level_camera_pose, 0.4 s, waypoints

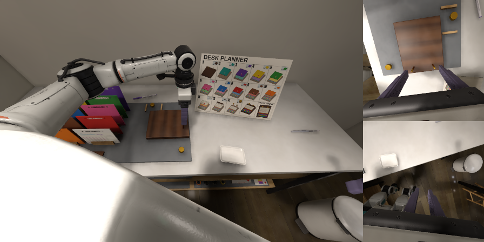R 406 311 50, 0 100 0, 91 0 -41, 30. L 9 445 400, 0 100 0, -5 0 100, 104. Base. Head 24 52. Camera 1342, 0 78 62, 100 0 0
R602578262500600500591500459030 L502611350500600500495500600104 B500500500 E500500

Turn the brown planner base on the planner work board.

L502613350500600500496500600104
